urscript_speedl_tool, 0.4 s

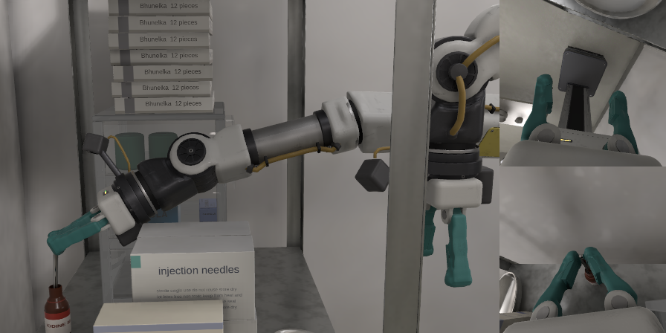R -236 228 687, -86 45 -26, -27 4 96, 5. L 195 213 571, 0 100 0, -12 0 99, 72. Camera 362, 0 19 98, 100 1 0

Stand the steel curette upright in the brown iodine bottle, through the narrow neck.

speedl(in_tool([-0.005, 0.001, 0.004, 0.00, 0.00, 0.00]), a=5) # right
rq_move(255) # right
speedl(in_tool([0.000, 0.000, 0.000, 0.00, 0.00, 0.00]), a=5) # left
rq_move(0) # left
